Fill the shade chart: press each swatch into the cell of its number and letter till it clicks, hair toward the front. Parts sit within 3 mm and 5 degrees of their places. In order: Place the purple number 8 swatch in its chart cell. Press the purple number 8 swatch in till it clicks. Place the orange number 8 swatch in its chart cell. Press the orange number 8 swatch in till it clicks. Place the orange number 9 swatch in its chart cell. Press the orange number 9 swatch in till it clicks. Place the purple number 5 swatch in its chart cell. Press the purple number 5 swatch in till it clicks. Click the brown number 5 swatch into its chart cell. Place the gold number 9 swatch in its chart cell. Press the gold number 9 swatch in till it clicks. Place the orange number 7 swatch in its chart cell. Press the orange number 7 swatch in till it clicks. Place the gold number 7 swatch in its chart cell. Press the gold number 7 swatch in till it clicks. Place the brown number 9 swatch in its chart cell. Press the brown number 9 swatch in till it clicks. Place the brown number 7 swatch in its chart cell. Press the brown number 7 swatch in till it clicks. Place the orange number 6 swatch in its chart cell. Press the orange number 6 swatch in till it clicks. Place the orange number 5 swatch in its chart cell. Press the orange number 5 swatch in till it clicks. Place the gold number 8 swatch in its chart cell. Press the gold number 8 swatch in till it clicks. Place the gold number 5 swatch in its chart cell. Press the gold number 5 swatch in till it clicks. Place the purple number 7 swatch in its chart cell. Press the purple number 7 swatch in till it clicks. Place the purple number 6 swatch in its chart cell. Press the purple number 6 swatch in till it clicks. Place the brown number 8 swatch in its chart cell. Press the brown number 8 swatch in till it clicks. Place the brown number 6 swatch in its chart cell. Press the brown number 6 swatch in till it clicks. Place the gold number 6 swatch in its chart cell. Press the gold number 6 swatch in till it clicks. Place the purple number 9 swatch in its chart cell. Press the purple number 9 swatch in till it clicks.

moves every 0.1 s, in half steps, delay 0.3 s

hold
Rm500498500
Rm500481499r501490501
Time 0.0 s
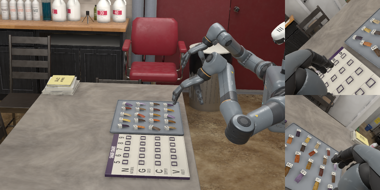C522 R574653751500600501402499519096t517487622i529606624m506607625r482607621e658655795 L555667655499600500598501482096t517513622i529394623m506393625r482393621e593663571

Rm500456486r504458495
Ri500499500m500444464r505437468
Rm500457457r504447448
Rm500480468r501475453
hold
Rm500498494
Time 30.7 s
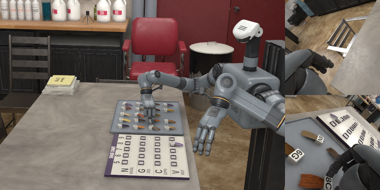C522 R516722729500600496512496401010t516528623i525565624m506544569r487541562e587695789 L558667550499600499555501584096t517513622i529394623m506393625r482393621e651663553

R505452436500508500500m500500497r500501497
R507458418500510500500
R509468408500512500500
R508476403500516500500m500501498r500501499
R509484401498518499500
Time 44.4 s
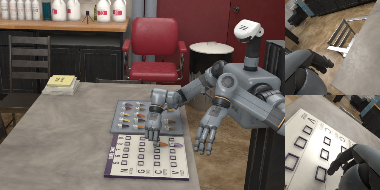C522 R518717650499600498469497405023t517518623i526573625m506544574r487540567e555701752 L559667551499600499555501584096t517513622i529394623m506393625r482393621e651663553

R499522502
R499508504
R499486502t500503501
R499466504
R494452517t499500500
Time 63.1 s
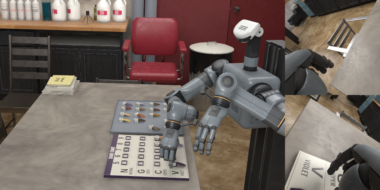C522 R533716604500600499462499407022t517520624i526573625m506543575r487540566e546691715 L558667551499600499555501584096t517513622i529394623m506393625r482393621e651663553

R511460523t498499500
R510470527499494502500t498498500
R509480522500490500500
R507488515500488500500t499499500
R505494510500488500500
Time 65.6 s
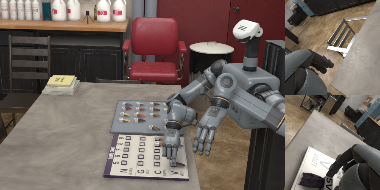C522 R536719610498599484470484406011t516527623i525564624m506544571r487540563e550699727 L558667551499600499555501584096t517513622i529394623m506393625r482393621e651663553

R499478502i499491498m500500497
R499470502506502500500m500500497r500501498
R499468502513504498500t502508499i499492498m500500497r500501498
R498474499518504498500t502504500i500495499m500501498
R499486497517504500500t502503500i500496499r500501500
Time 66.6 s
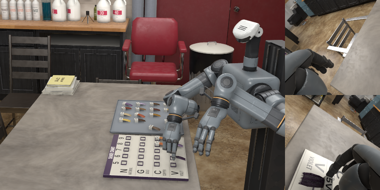C522 R536712610498600496467496406011t517527624i525565625m506545565r487542558e546692721 L558667550499600499555501584096t517513622i529394623m506393625r482393621e651663553

R501516498500502500500
R501532498
R500534500
R500526500
R500518500e501502504
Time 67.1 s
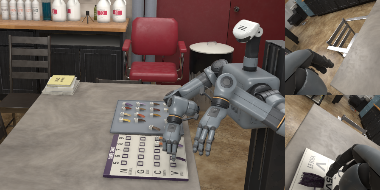C522 R536715610499600497466497406011t517527624i525565625m506544566r487542559e547694722 L558667550499600499555501584096t517513622i529394623m506393625r482393621e651663553

R500512500t500503499i500497499e499500504
R499506502t500501500i500499500e499500502
R499506502500502500500t500499500i500501500
R500500500i500502500
R500494500t500498500i500502500
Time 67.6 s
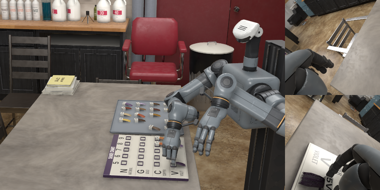C522 R536720610499600497466497406012t516527624i525565625m506544566r487542559e547695723 L558667550499600499555501584096t517513622i529394623m506393625r482393621e651663553

R500480500t500498500i500503500
R498472495t501494500i501506500m500500501r500500501
R490480475m500499505r500499504
R484494456m500500506r500499505
R485504463m500500506r500499505
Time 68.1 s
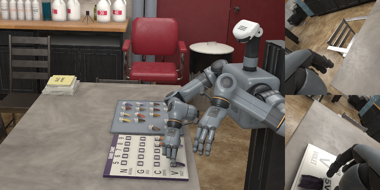C522 R535716610499600496465496406017t516523624i526569625m506544566r487542559e547694722 L558667550499600499555501584096t517513622i529394623m506393625r482393621e651663553

R493512483m500500504r500499504
R499516497
R499522502r500500502
R498532499m500500501
R498538499
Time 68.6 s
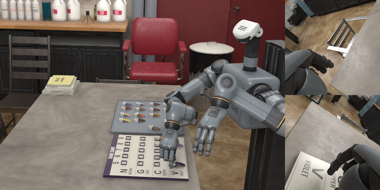C522 R533716603499600496465496406022t517519623i526573625m506544574r487540566e547691715 L558667551499600499555501584096t517513622i529394623m506393625r482393621e651663553

R497538501
hold
Rt501502501
hold
R495534502
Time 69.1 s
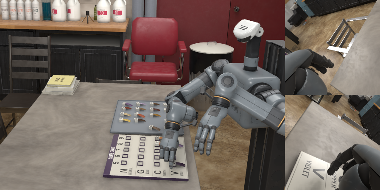C522 R533717603499600497465497406023t516519623i526573625m506544575r487540567e547691714 L558667551499600499555501584096t517513622i529394623m506393625r482393621e651663553

R497522503t502502501
R497506503
R497486501
R499466504
R495454521
R489458545t499499499
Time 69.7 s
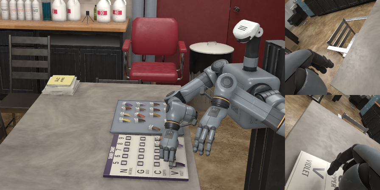C522 R533716603500600498465498406022t518520624i526573625m506544575r487540567e546691714 L558668550500600499555501584096t517513622i529394623m506393625r482393621e651663553

R481470567
R473478584500498500500
R471484594
R470488598500496500500
R469490600
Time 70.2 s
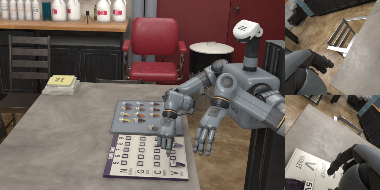C522 R529706617499600496465496406022t517520623i526573625m506544575r487540567e544690726 L558667550499600499555501584096t517513622i529394623m506393625r482393621e651663553

R469492600503496499500
R469494600503494499500
R469496600501492498500
R469496600500492500500
R469496600500494500500
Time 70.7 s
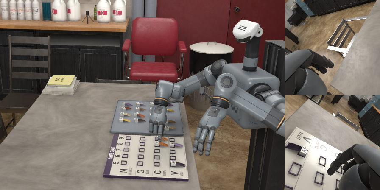C522 R521704644499600496469496405022t517520623i526573625m506544575r487540567e547691749 L558667550499600499555501584096t517513622i529394623m506393625r482393621e651663553

R469498600501494498500
R468500599501492498500
R468502599502492501500
R468502599502492501500
R468502597501492498500
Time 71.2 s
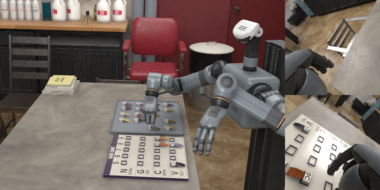C522 R513703671499600496476496403022t517520623i526573625m506544575r487540567e556688770 L558667550499600499555501584096t517513622i529394623m506393625r482393621e651663553

R468502597501492498500
R469504600500494500500
R469506600502494501500
R469508600502494501500
R468508597500494500500
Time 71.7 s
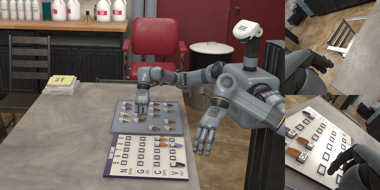C522 R504704701499600496483496401022t517520623i526573625m506544575r487540567e566684784 L558667550499600499555501584096t517513622i529394623m506393625r482393621e651663553

R472510588501494498500
R476512574503494499500
R481512559502496501500
R485512543
R491512526500498500500
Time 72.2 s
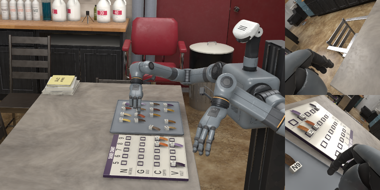C522 R497706723500600496489496401022t517520623i526573625m506544575r487540567e572681789 L558667551499600499555501584096t517513622i529394623m506393625r482393621e651663553

R495510513
R498506506
hold
hold
R503520499502496501500
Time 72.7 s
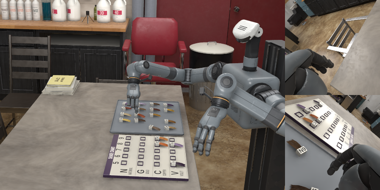C522 R495709730500600496491496401022t517520623i526573625m506544575r487540567e573681790 L558667550499600499555501584096t517513622i529394623m506393625r482393621e651663553

R505542498502492501500
R504550499500492500500
R502544501
R500534500500500500500
R501526498t500502500i500498500
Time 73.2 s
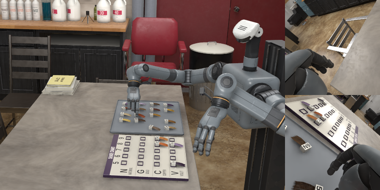C522 R496716730500600497495497400022t517520623i526573625m506544575r487540567e574684789 L558667550499600499555501584096t517513622i529394623m506393625r482393621e651663553

R501518498t500508500i499493500
R500510500t500511500i499489500
Rt500511500i499489500
Rt500499500i500499500
Rt501503499i500496498m500500499r500500499
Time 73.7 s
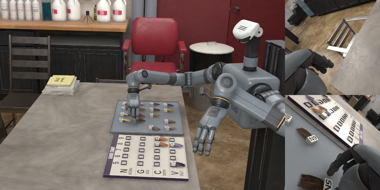C522 R496723729500600497495497400012t517527623i525566625m506544575r487540567e575686788 L558667550499600499555501584096t517513622i529394623m506393625r482393621e651663553

Rt501508497i499492496m500500497r500500497
Rt501510497i499491497
R500500500t501511497i499490497m500500497r500500497
R500498500m500500497r500500497
R499486496t502510498m500500497r500500497
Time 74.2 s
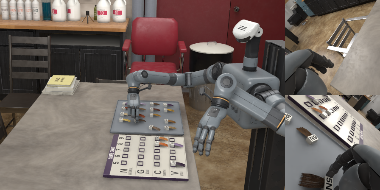C522 R496723730500600497495497400010t516527623i525564624m506544572r487540564e575686788 L558667550499600499555501584096t517513622i529394623m506393625r482393621e651663553

R498470487m500500497r500500497
R497458467
R494454443500502500500m500500497r500501497
R492458419
R491464404500504500500
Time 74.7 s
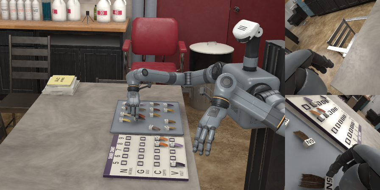C522 R495717726500600496495496400010t516528623i525564624m506544568r487540560e573685788 L558667551499600499555501584096t517513622i529394623m506393625r482393621e651663553

R489472397500506500500m500500497r500501498e451498459
R488478394500506500500
R489482392498506499500
R489486392498508499500
R489490392499510502500
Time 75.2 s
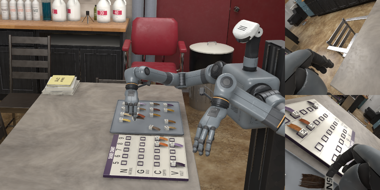C522 R492708700500600497491497400010t516528623i525564624m506544564r487542557e560684777 L558667550499600499555501584096t517513622i529394623m506393625r482393621e651663553

R490492390499510502500
R490494390499510502500
R489496392499510502500
R489498392499510502500
R487500392499510502500
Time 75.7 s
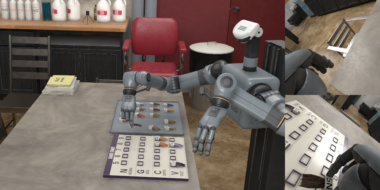C522 R488705668500600497482497402010t516528623i525564624m506544564r487542556e547685759 L558667550499600499555501584096t517513622i529394623m506393625r482393621e651663553

R487502392497510501500
R487504392497510501500
R487508392499508502500
R488510394499508502500
R489512405499508502500
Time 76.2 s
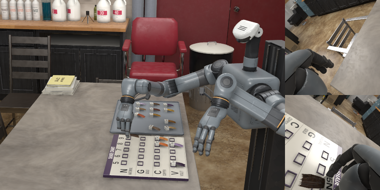C522 R485705641500600497474497404010t516528623i525564624m506544564r487542556e540682736 L558667550499600499555501584096t517513622i529394623m506393625r482393621e651663553

R489512418499508502500t503510498m500501500r500501500
R490514437497506501500
R492516455497506501500
R494518475
R496514486
